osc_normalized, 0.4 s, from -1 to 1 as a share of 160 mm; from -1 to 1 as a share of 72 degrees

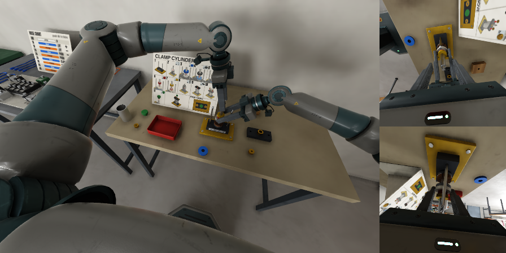R 602 -8 103, 1 74 -67, -100 1 0, 47. L 601 -6 195, 0 -26 -97, 100 -1 0, 64. Base. Head 16 51. Camera 130 19 583, 60 17 -78, 27 -96 0

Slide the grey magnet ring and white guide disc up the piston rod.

[0.000, -0.003, 0.048, 0.000, 0.000, 0.000, 0.43, 0.004, 0.358, 0.001, -0.066, -0.004, 0.000, 0.01, 0.000, 0.000, 0.000, 0.000, 0.000]
